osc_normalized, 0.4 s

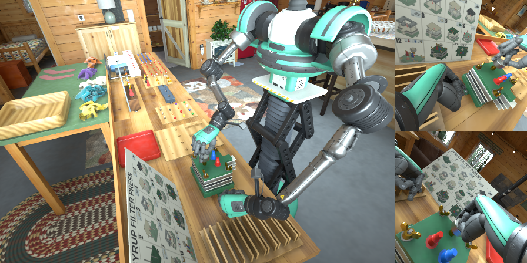R 476 99 141, 35 12 -93, 87 32 37, 0, tips 22 44 80, 17 52 126, 6 44 74, -10 40 66, -22 39 60. L 451 246 86, -34 -75 -56, -94 30 17, 0, tips 21 -44 80, 17 -47 124, 7 -44 74, -10 -40 66, -22 -38 60. Base. Camera 735 661 719, -33 -74 -58, -90 44 -5

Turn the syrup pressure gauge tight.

[-0.107, -0.185, -0.003, 0.000, 0.000, 0.000, 1.00, 0.000, 0.000, 0.000, -0.002, -0.007, -0.004, 0.000, 0.000, 0.000, 0.000, 0.000, 0.000, 0.000, 0.000, 0.000, 0.000, 0.000, 0.000, 0.000, 0.000, 0.000, 1.00, 0.000, 0.000, 0.000, 0.000, 0.000, 0.000, 0.000, 0.000, 0.000, 0.000, 0.000, 0.000, 0.000, 0.000, 0.000, 0.000, -0.002, -0.001]
